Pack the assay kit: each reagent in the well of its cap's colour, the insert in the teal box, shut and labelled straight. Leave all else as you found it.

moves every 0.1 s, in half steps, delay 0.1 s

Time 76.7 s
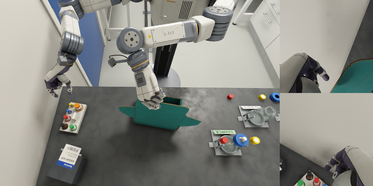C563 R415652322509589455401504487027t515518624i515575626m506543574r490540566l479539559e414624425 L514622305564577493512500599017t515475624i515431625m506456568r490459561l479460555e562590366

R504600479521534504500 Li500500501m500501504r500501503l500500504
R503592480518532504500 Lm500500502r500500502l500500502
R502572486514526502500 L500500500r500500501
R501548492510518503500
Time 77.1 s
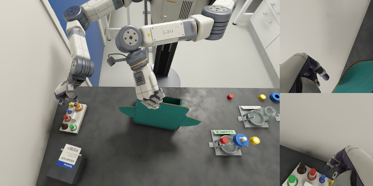C563 R415671318498594466400501510027t515518624i515575626m507543574r490540566l479539559e422630412 L514622305564577493512500599017t515476624i515430626m506457573r490460566l478461559e562590366

R500522497 Lm500499501
hold
hold
hold
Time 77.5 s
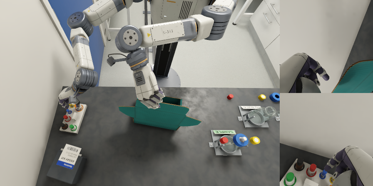C563 R415676318495595469401500515027t515518624i515575626m506543574r490540566l479539559e424631410 L513622305564577493512500599017t515476624i515430626m507456574r490460566l478461559e562590366

hold
R500508497t500506500i500494500
R498518494
R497536490t500506500i500494500
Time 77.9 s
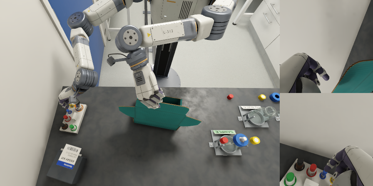C563 R415677317495595469401500515020t515522625i515571626m507543574r490540566l479539559e424632410 L514622305564577493512500599018t515476624i515430626m507456574r490460566l478461559e562590366

R498548487t500505500i500494500
R498556484t500504500i500494500
R496550485t500504500i500494500
R499538488t500505500i500494500
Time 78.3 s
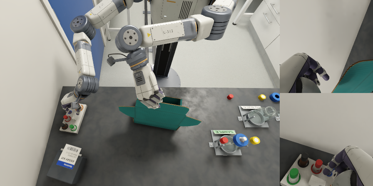C563 R415687315495595469401500515012t515527625i515564626m507543574r490540566l479539559e427636407 L513622305564577493512500599018t515476624i515430626m507456574r490460566l478461559e562590366

R500520493t499505500i500494500
R500508497t500505500i501493500
Rt500505500i501493500
Rt500505500i500499500
